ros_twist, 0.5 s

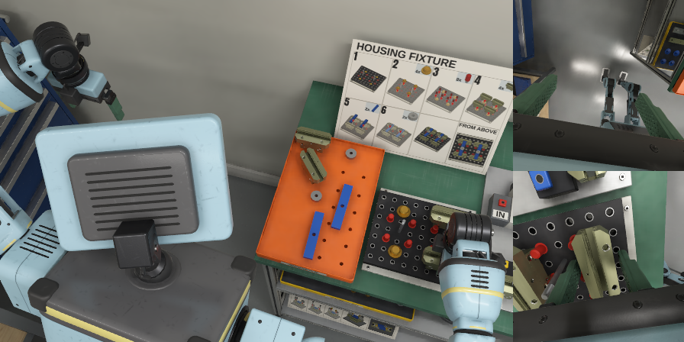R 427 -547 63, 0 0 -100, -100 -4 0, 54. L 414 293 361, 0 0 -100, 0 -100 0, 110. Base. Camera -37 -343 1294, 40 22 -89, 35 -93 -8

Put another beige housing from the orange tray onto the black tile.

right_twist: {linear: {x: 0.000, y: 0.000, z: 0.052}, angular: {x: 0.00, y: 0.00, z: 0.00}}
right_gripper: {position: 0.054}
left_twist: {linear: {x: 0.000, y: 0.000, z: 0.000}, angular: {x: 0.00, y: 0.00, z: 0.00}}
left_gripper: {position: 0.110}
cmd_vel: {linear: {x: 0.000, y: 0.000}, angular: {z: 0.000}}
